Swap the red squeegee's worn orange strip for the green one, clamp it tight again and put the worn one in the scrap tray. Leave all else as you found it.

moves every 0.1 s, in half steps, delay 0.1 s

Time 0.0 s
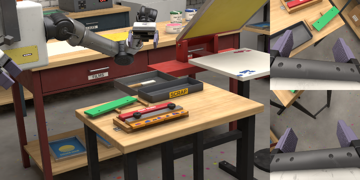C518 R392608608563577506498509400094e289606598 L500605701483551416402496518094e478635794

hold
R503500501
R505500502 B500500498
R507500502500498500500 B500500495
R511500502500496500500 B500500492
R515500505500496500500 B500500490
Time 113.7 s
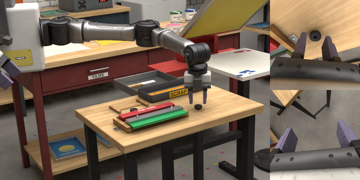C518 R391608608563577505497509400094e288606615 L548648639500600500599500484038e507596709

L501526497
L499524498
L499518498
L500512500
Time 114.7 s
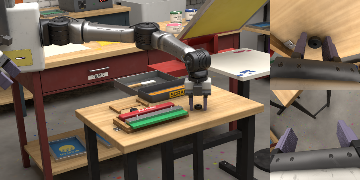C518 R391608608563577505497509400094e288606615 L549655638500600500599500484038e506597708

hold
hold
hold
hold
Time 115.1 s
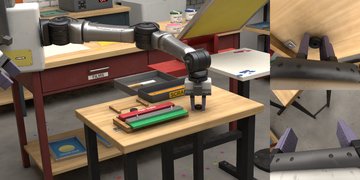C518 R391608608563577505497509400094e288606615 L549655638500600500599500484026e506597708

L500498500
L500492500
L500484500
L500480500
L500482500
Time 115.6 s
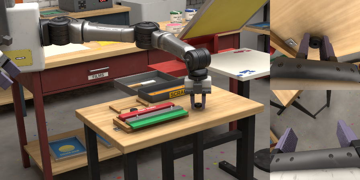C518 R391608608563577505497509400094e288606615 L549652638500600500599500484026e507597708

L500490500
hold
L500500500
hold
L499498498
L497488497
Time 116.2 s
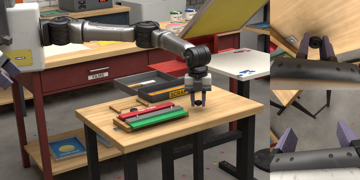C518 R391608608563577505497509400094e288606615 L549651638500600500599500484026e507596708

L489476493500502500500
L470464481500506500500
L450458465500512500500
L430464452500516500500
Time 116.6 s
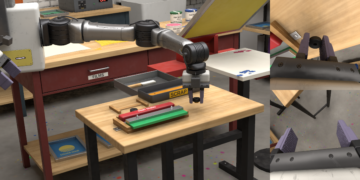C518 R391608608563577505497509400094e288606615 L544645635500600500598500481026e507594708

L422476447500518500500
L423490449501518502500
L432498456501516502500
L453504468500510500500
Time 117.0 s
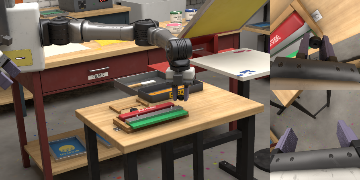C518 R391608608563577505497509400094e288606615 L528640625500600500595500468026e505594703

L473506482500506500500
L487506492
hold
hold
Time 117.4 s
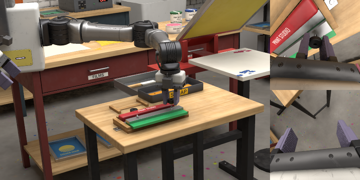C518 R391608608563577505497509400094e288606615 L522641621500600500593500464026e505595701

hold
L502500499
L502504499
L502506499
L503508501
L500508500
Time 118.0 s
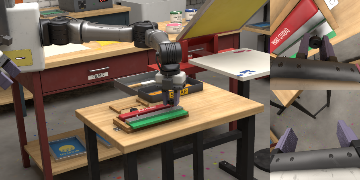C518 R391608608563577505497509400094e288606615 L523642621500600500593500464026e505595701

L500508500
L500508500
L501510502
L501512502
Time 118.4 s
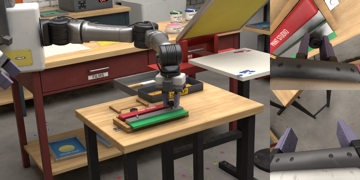C518 R391608608563577505497509400094e288606615 L523643621500600500593500464026e505596701

hold
hold
L503500501498546501500
L503500501500594500500
